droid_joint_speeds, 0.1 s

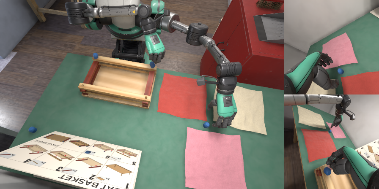R joints 149 -5 -85 78 93 -76 53, 497 223 944, -1 0 -100, 82 57 -1, 0, tips 15 53 120, 27 49 124, 4 49 125, -10 42 60, -22 41 55. L joints 134 48 -89 43 82 -72 10, 753 487 896, 0 0 -100, -97 -26 0, 60, tips 15 -9 124, 21 -84 126, 4 -84 125, -13 -85 122, -28 -87 109. Torso joints 42. Base. Camera 1012 198 1511, -48 -4 -88, -10 99 1

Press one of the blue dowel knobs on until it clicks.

[0.00, 0.00, 0.00, 0.00, 0.00, 0.00, 0.00, 0.74, -0.001, -0.132, 0.001, 0.001, 0.142, 0.001, -0.002, 0.119, -0.001, 0.000, 0.010, 0.000, 0.000, -0.010, 0.020, 0.00, 0.00, 0.00, 0.00, 0.00, 0.00, 0.00, 0.38, 0.000, 0.000, 0.000, 0.000, 0.000, 0.000, 0.000, 0.000, 0.000, 0.000, 0.000, 0.000, 0.000, 0.000, 0.000, 0.000, 0.000, 0.000, 0.00]
